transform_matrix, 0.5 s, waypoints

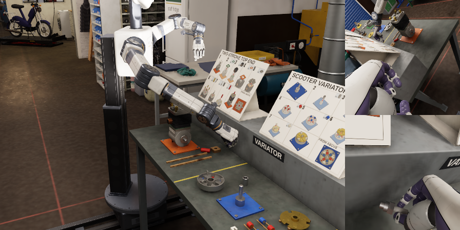R 613 -532 68, 5 34 -94, 99 -16 0, 0, tips 15 37 124, 17 58 125, 6 45 63, -10 43 56, -22 42 50. L 397 153 321, -1 0 -100, -7 100 0, 15, tips 17 -26 106, 17 -68 107, 7 -43 74, -10 -40 66, -22 -40 59. Base. Camera 535 -1998 787, -13 92 -36, 99 13 -1
right matrix: 0.147 0.988 0.053 0.613 0.929 -0.156 0.335 -0.532 0.340 0.000 -0.941 0.068; gripper: 0.000; thumb: 0.015 0.037 0.124; index: 0.017 0.058 0.125; middle: 0.006 0.045 0.063; ring: -0.010 0.043 0.056; little: -0.022 0.042 0.050
left matrix: -0.997 -0.073 -0.007 0.397 -0.073 0.997 -0.001 0.153 0.007 0.000 -1.000 0.321; gripper: 0.015; thumb: 0.017 -0.026 0.106; index: 0.017 -0.068 0.107; middle: 0.007 -0.043 0.074; ring: -0.010 -0.040 0.066; little: -0.022 -0.040 0.059
base: 0.000 0.000 0.000

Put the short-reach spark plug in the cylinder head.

right matrix: 0.149 0.987 0.054 0.592 0.929 -0.159 0.335 -0.546 0.340 0.000 -0.941 0.172; thumb: 0.017 0.054 0.118; index: 0.019 0.042 0.119; ring: -0.011 0.042 0.056
left matrix: -0.997 -0.073 -0.006 0.396 -0.073 0.997 0.000 0.153 0.006 0.000 -1.000 0.322; middle: 0.006 -0.043 0.074; little: -0.021 -0.040 0.059
